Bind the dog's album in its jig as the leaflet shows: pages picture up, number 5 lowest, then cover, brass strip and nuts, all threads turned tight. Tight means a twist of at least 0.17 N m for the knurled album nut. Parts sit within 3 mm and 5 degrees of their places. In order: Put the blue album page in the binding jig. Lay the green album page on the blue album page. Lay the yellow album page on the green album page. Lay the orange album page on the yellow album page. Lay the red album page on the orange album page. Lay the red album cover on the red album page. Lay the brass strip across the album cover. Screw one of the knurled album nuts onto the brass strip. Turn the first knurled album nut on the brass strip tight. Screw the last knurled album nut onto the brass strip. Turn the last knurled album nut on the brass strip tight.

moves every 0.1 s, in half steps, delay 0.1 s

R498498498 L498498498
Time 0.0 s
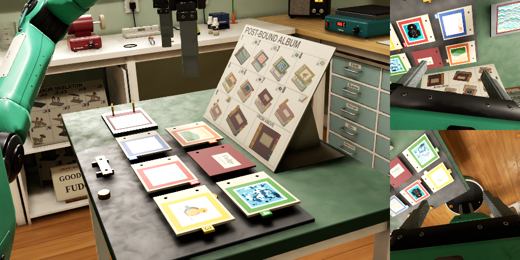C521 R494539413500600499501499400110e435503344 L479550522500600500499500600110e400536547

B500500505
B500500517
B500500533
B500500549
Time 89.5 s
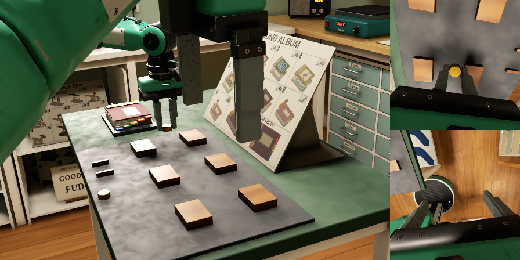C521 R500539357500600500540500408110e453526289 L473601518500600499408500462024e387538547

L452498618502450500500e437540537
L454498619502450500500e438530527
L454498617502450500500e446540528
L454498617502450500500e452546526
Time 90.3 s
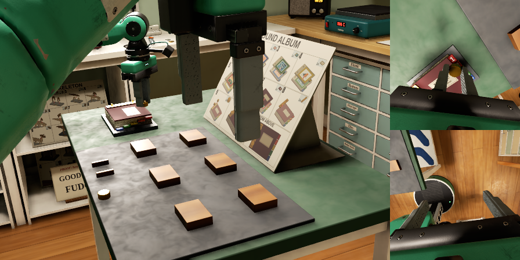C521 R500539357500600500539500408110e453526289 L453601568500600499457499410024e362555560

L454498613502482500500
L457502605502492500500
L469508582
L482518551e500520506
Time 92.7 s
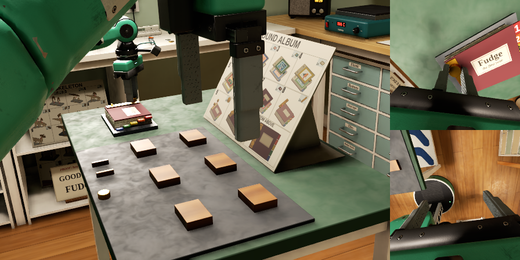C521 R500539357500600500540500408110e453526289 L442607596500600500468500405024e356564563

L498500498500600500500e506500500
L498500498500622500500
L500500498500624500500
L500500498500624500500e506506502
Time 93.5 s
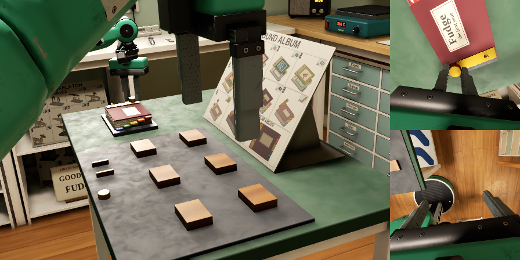C521 R500539357500600500539500408110e453526289 L442607596500600500405500532024e356566563

L500502498500622500500e506506502
L500502498500624500500
L500502498500624500500e504500500
L500502498500624500500
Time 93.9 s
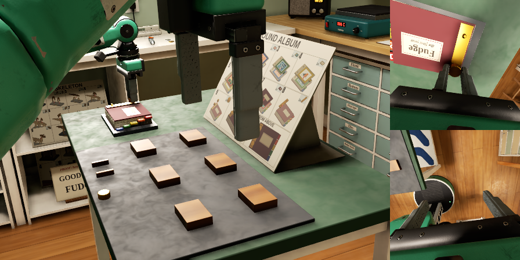C521 R500539357501600500540500408110e453526289 L442607596500600500467500594024e356567564

L500502498500624500500
L498502498500622500500e500504500
L498502498500622500500
L498502498500624500500
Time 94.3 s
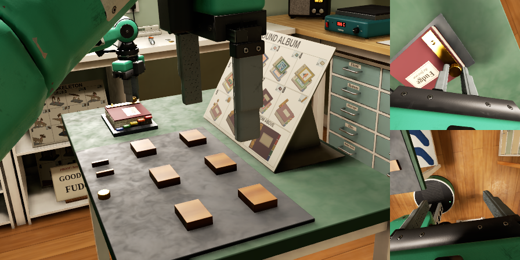C521 R500539357500600500539500408110e453526289 L442607596500600500553500585024e356568564

L498502498500624500500e500502500
L498502498500624500500
L498502498500624500500
L498502498500624500500e500502500
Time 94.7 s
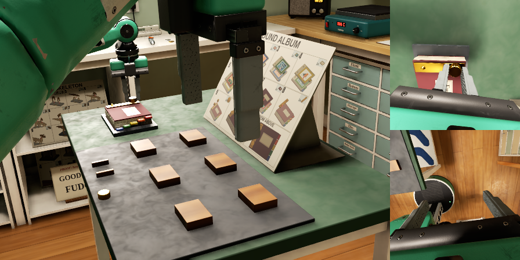C521 R500539357500600500539500408110e453526289 L442607596499600500599501511024e356569564

L498502498500624500500
L498502498500624500500
L498502498500614500500e504504502
L498502498500572500500
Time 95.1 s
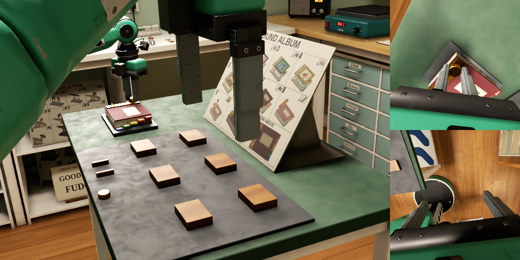C521 R500539357500600500540500408110e453526289 L442607596500600500571500429024e356570564

L498502498500528500500
hold
hold
L498500498500496500511
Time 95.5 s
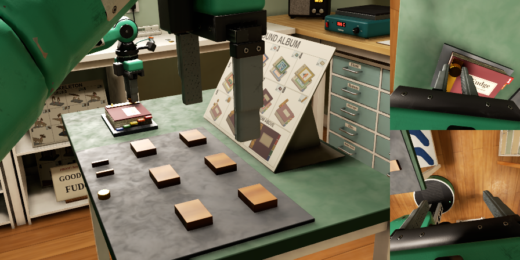C521 R500539357500600500540500408110e453526289 L442607596500600500553500416024e356570564

L498500498500486500500
L498498498500446500500
L500496498500404500500e504494498
L500496498500380500500
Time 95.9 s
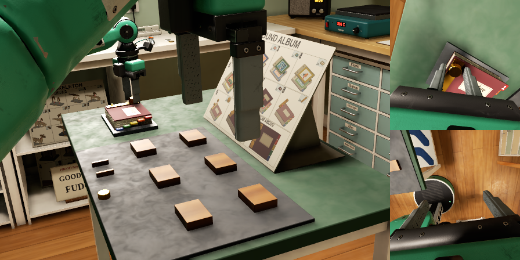C521 R500539357500600500540500408110e453526289 L442607596500600500574500432035e356570564

L500496500500378500500e504492498
L498498500500376500500
L498498498500376500500
L498498498500376500500e502494498
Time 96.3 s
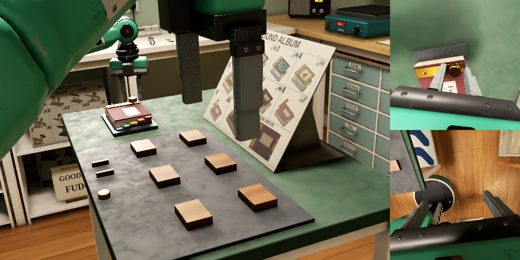C521 R500539357500600500540499408110e453526289 L442607596500600500599500515035e356569564

L500498498500376500500
L498496498500376500500
L498498498500378500500e502494498
L498498500500376500500
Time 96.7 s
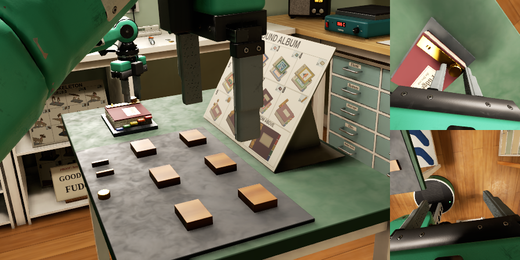C521 R500539357500600500539500408110e453526289 L442607596500600500549500587035e356569564

L498496498500376500500
L498498498500376500500e502492498
L498498498500378500500
L500496498500378500500
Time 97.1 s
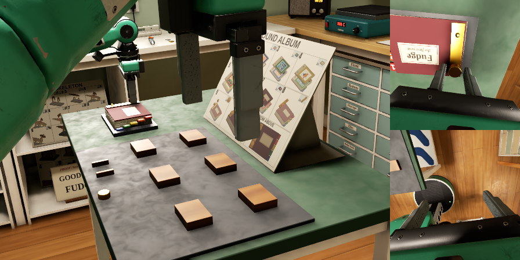C521 R500539357500600500540499408110e453526289 L442607596500600500462500593035e356567564

L498498498500376500500e504492498
L498498500500376500500
L498498498500378500500
L498498498500376500500e500494498
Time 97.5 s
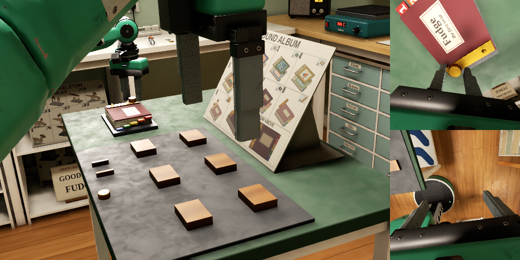C521 R500539357500600500540500408110e453526289 L442607596499600500404500528035e356566563

L500498498500378500500
L500496498500378500500
L498498498500376500500e502496498
L498498498502378500500
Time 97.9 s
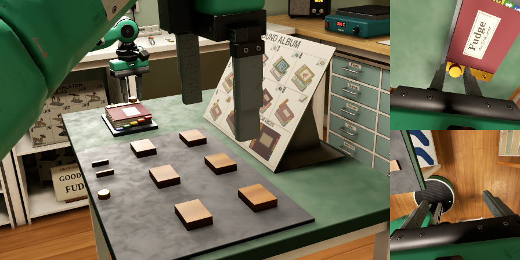C521 R500539357500600500539500408110e453526289 L442607596499600499418499442035e356565563

L498496498502386500500
L498498498500426500500e502494498
L498498500500470498500
hold
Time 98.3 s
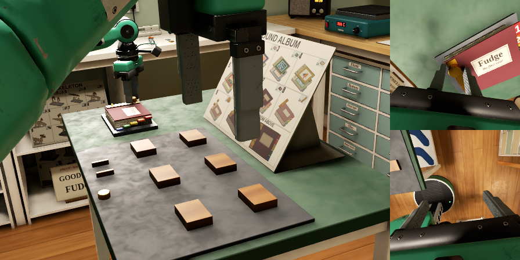C521 R500539357500600500540500408110e453526289 L442607596499600500471499404035e356564563

hold
L500498498500504500465
L500498498500512500500
L498498498500550500500
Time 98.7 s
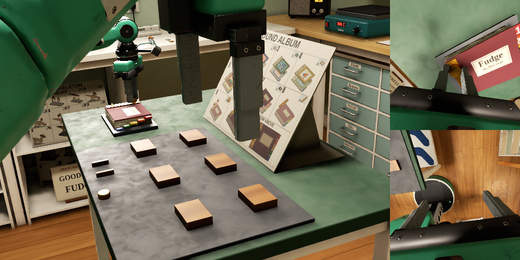C521 R500539357500600500540500408110e453526289 L442607596500600500470500405023e356564563

L498498498500590500500
L498498498500610500500e504500500
L498498498500614500500
L498498498500614500500
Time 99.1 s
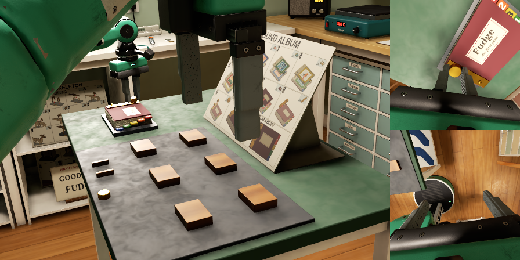C521 R500539357500600500540499408110e453526289 L442607596500600500419500441023e356565563

L498498498500616500500e506504502
L498498498500616500500
L498498498500616500500e504500500
L498498498500614500500
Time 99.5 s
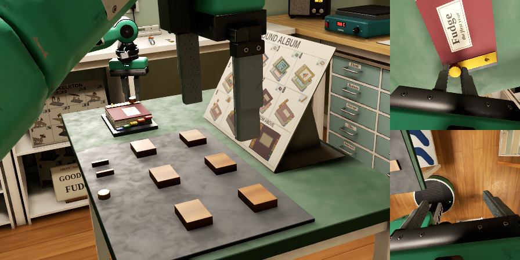C521 R500539357500600500540499408110e453526289 L442607596500600500402500522023e356566563

L498498498500612500500
L498498498500614500500e504502500
L498498498500614500500
L498498498500616500500
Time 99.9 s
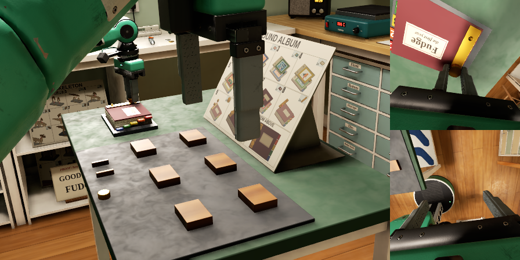C521 R500539357500600500539500408110e453526289 L442607596500600500450500586023e356567564

L498498498500616500500e502500500
L498498498500614500500
L498498498500612500500
L498498498500614500500e504502500
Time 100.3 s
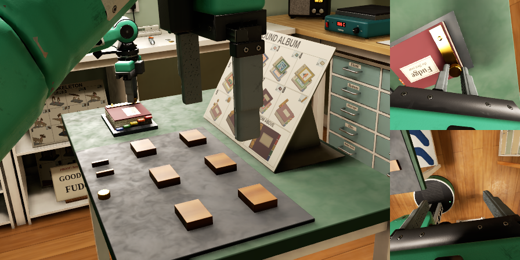C521 R500539357500600500540499408110e453526289 L442607596500600500531500595023e356568564

L498498498500616500500
L498498498500614500500
L498498498500614500500e504502500
L498498498500614500500
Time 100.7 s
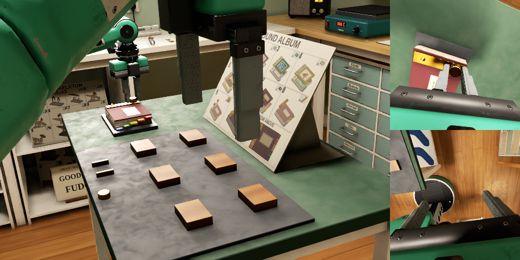C521 R500539357500600500540500408110e453526289 L442607596500600500591500542023e356569564

L498498498500616500500
L498498498500614500500e504500500
L498498498500612500500
L498498498500614500500
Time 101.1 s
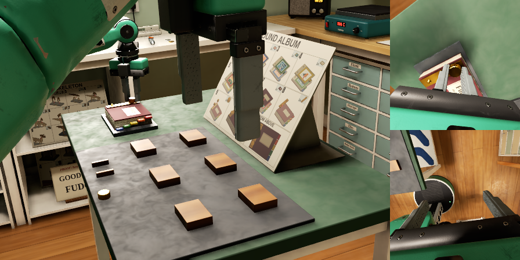C521 R500539357500600500540500408110e453526289 L442607596499600500592500461023e356569564

L498498498500608500500e504502500
L498498498500568500500
L500498498500526500500
hold
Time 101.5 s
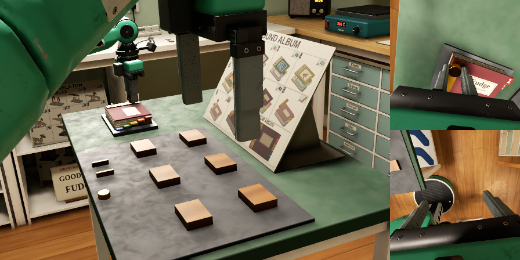C521 R500539357500600500539500408110e453526289 L442607596499600500552500415023e356570564

hold
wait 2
L498498498500498500511
L498498498500488500500
L498498498500446498500
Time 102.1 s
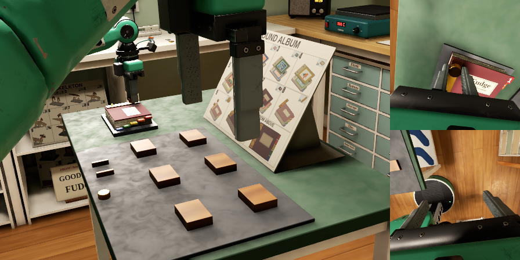C521 R500539357500600500540500408110e453526289 L442607596499600500553500415034e357570564

L498498498500402498500e500496500
L498498500500382500500
L500496498500376500500
L500498498500376500500e502494498
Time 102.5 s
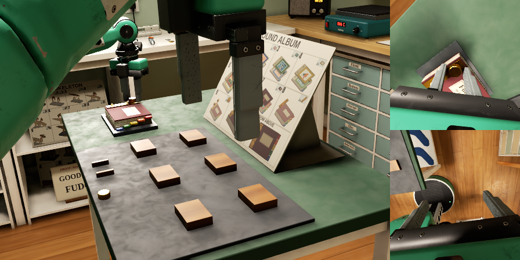C521 R500539357501600500540499408110e453526289 L442607596500600500595500468034e356569564

L498498498500378500500
L498496498500378500500
L498498498500376500500e502492498
L498498500500376502500
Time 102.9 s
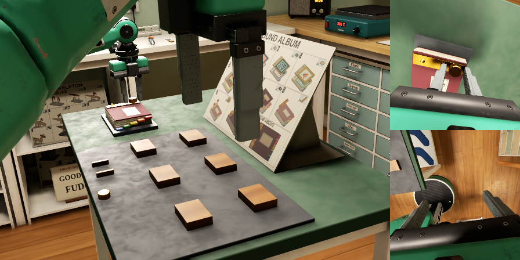C521 R500539357500600500540500408110e453526289 L442607596500600500584500555034e356569564

L498496498500378500500
L498498498500378500500e502494498
L498498498500376500500
L500496498500376500500
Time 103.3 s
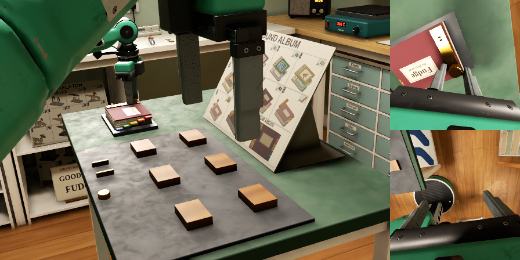C521 R500539357500600500539499408110e453526289 L442607596500600500509500600034e356568564

L498498500500378500500e506498500
L498498500500376500500
L498498498500376500500e502492498
L498498498500376500500
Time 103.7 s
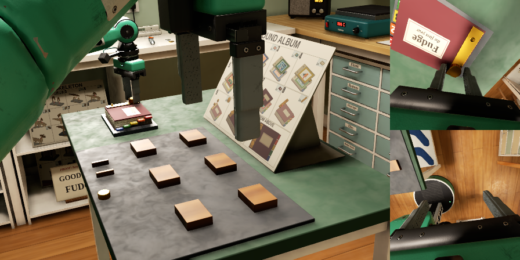C521 R500539357500600500540499408110e453526289 L442607596499600500428500569034e356567564

L500496498500378498500e502492498
L498498498500378500500
L498498498500376500500
L498498498500376500500e502492498
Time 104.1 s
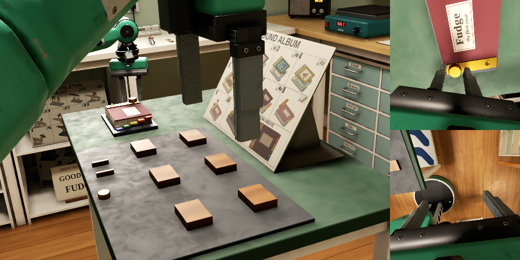C521 R500539357500600500539500408110e453526289 L442607596499600500401499486034e356566563

L498498498500376500500
L498496498500376500500
L500498500502386500500e502494498
L500498500502426500500
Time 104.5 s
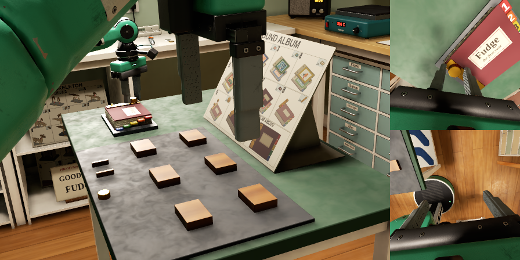C521 R500539357500600500540500408110e453526289 L442607596499600499449499414034e356565563

L498496498500472500500
hold
hold
L500498498500504500465
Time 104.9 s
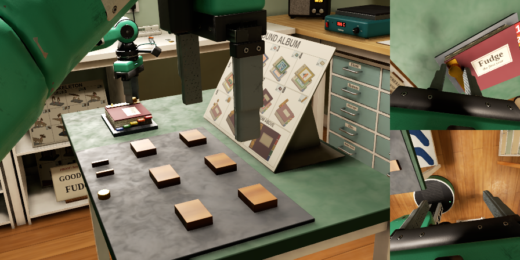C521 R500539357500600500540500408110e453526289 L442607596499600500469499405034e356564563

L500498498500512500500
L500498498500552498500
L500498498500596498500e502502500
L498498498500620500500
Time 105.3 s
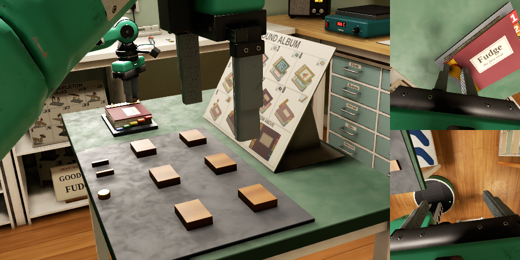C521 R500539357500600500540500408110e453526289 L442607596500600499446499416023e356565563

L498498498502624500500
L498498498500624500500e502502500
L498498498500622500500
L498498498500622500500
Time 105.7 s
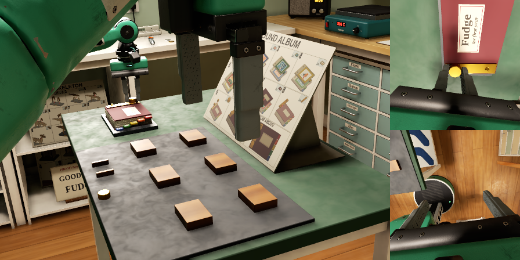C521 R500539357500600500539500408110e453526289 L442607596500600500401500490023e356566563

L498498498500624500500e504500500
L498498498500624500500
L498498498500624500500
L498498498500624500500e506504502
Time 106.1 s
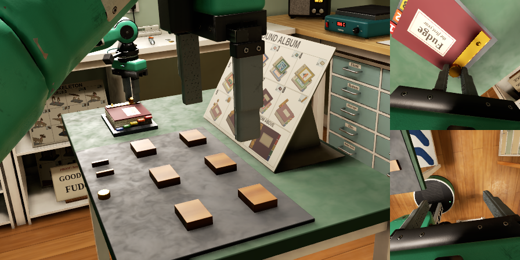C521 R500539357500600500539500408110e453526289 L442607596500600500431500572023e356567563

L498498498500622500500
L498498498500622500500
L498498498500622500500e506502500
L498498498500624500500
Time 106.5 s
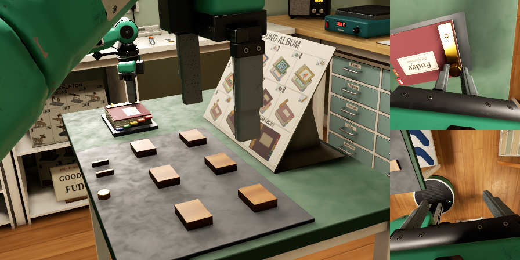C521 R500539357500600500539500408110e453526289 L442607596500600500513500599023e356568564

L498498498500624500500e504500500
L498498498500622500500
L498498498500624500500
L498498498500624500500e504502500
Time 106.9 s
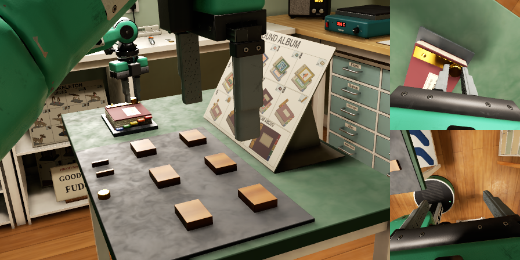C521 R500539357501600500540499408110e453526289 L442607596500600500585500552023e356569564

L498498498500624500500
L498498500500624500500e506500500
L498498500500624500500
L498498498502624500500e502500500
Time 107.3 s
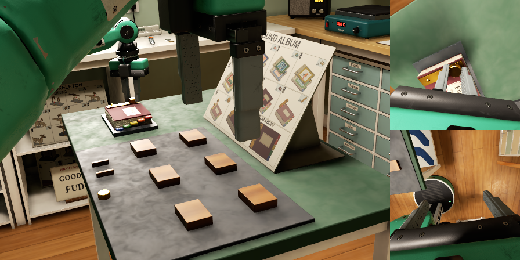C521 R500539357500600500540500408110e453526289 L442607596499600499594500465023e356569564

L500498498500616498500
L500498498500572500500
L498498498500528500500
hold
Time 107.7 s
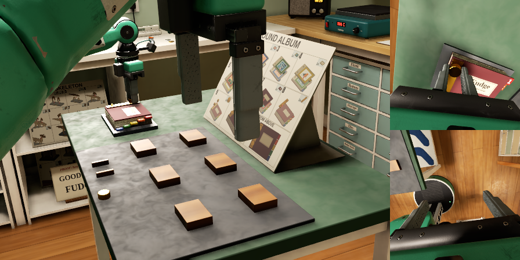C521 R500539357501600500540499408110e453526289 L442608596499600500553500415023e357570564

hold
L498498498500498500511
L500498498500488500500
L500498498500446500500
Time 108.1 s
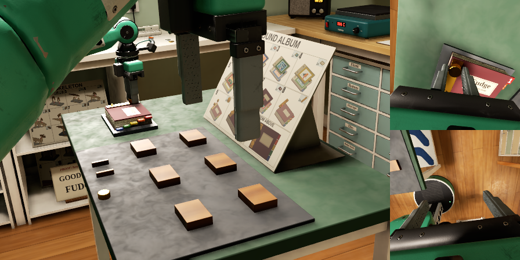C521 R500539357500600500540500408110e453526289 L442608596499600500553500415034e356570564

L498498498500402500500e502494498
L498498498500380500500
L498496498502378500500
L498498500502376500500e500492498
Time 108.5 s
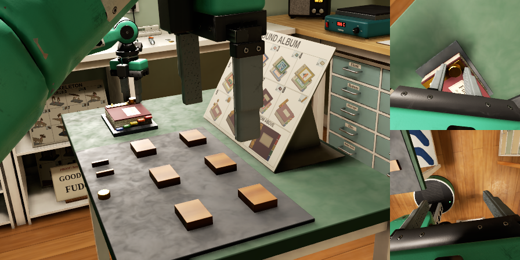C521 R500539357500600500539500408110e453526289 L442608596500600500595500469034e356570564

L498498500500376500500
L500496498500376500500
L500498498500378500500e502494498
L498498498500378500500
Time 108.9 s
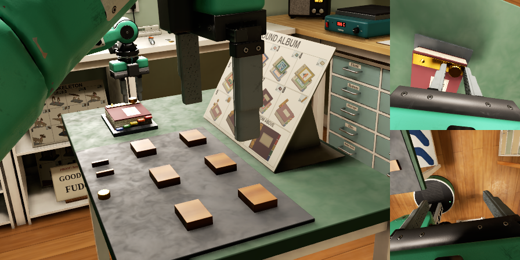C521 R500539357500600500540499408110e453526289 L442608596499600500583501555034e356569564

L498496498500376500500
L498498498500378500500e500496498
L498498500500376500500
L498496498500378500500
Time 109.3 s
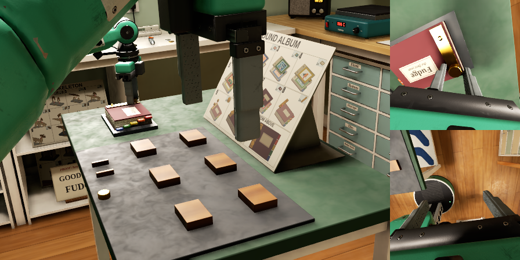C521 R500539357500600500539499408110e453526289 L442608596500600500509500600034e356568564

L498498498500376500500e502492498
L498498498500376500500
L500496498500376500500
L498498500500376500500e504494498
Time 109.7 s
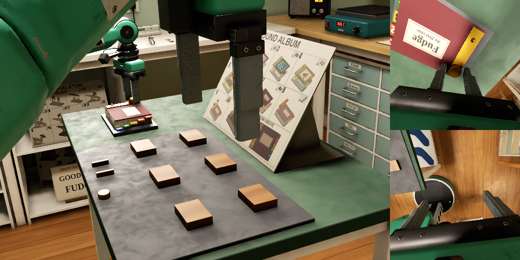C521 R500539357500600500540499408110e453526289 L442607596500600500428500569034e356567564

L498498500500376500500
L498496498500378500500
L498498498500376500500e500492498
L500498498500378500500
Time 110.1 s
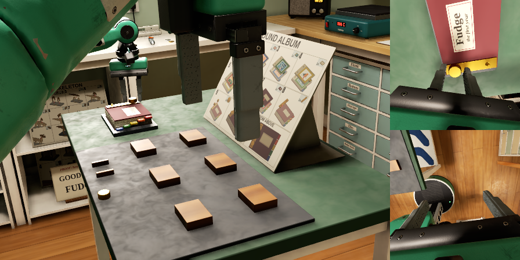C521 R500539357500600500540500408110e453526289 L442608596499600500401499486034e356566563

L500496498502376500500
L498498498502376500500e502494498
L498498498500386500500
L498496498500428498500
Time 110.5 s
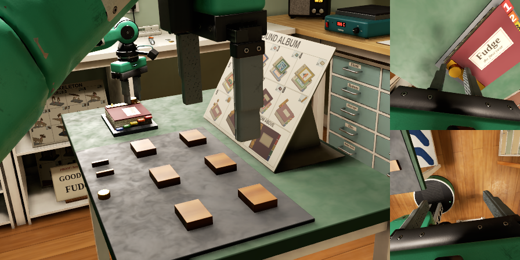C521 R500539357500600500539500408110e453526289 L442608596499600500449499414034e356565563

L500498498500472500500
L498498498500494500500
hold
hold
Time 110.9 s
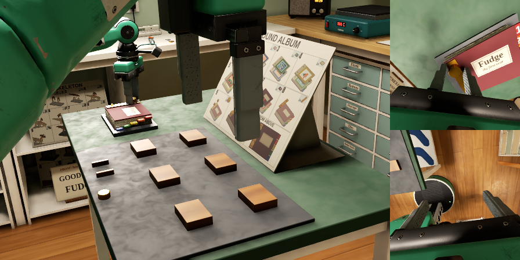C521 R500539357500600500540500408110e453526289 L442608596499600499470499405034e356565563

L500498498500504500465
L500498500500512500500
L498498500500550500500
L498498498500590500500e502500500
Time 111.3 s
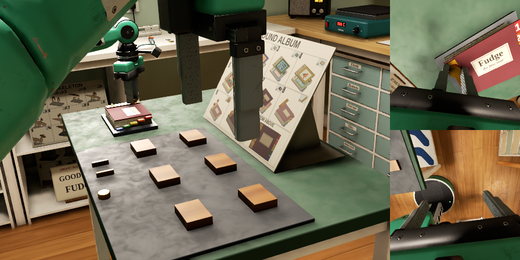C521 R500539357500600500540500408110e453526289 L442608596499600499463499407024e356565563

L498498498500610500500
L498498498500614498500
L498498498500614500500e502502500
L498498498500614500500
